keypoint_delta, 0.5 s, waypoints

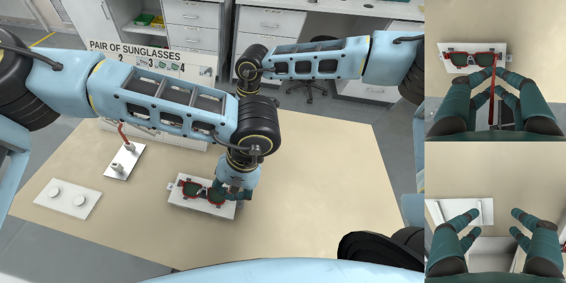R 94 459 391, 0 100 0, -24 0 -97, 52, tips 19 -34 131, 19 34 131, -19 34 131, -19 -34 131. L 44 415 158, -7 100 -3, 96 6 -26, 0, tips 19 6 130, 19 -8 131, -19 -4 130, -19 5 130. Base. Camera 534, 0 81 58, 100 0 0

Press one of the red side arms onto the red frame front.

R500500500501500504498500495t500500500i500500500m500500500r500500500 L500512499t500482490i500531479m500527481r500473482 B500500500
